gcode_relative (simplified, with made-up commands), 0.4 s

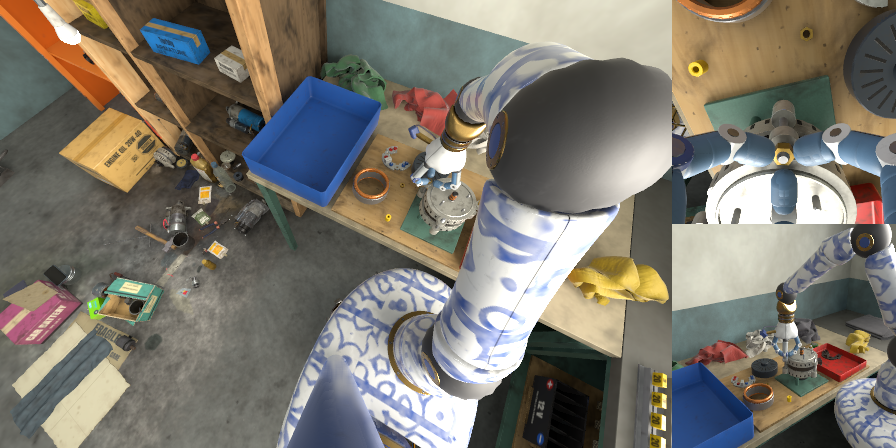R 439 141 139, 0 0 -100, 73 -69 0, 16, tips 0 -15 133, 14 8 133, -15 8 133. Base. Camera -8 179 711, 35 19 -92, 48 -88 0

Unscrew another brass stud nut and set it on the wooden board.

G91 G1 X-0.1 Y0.8 Z-0.2 A-0.2 B0.0 C-50.1 S0.0
M100 (thumb) 0.0 -0.7 0.2
M100 (index) -1.8 -0.1 0.3
M100 (middle) 5.7 -2.9 0.2
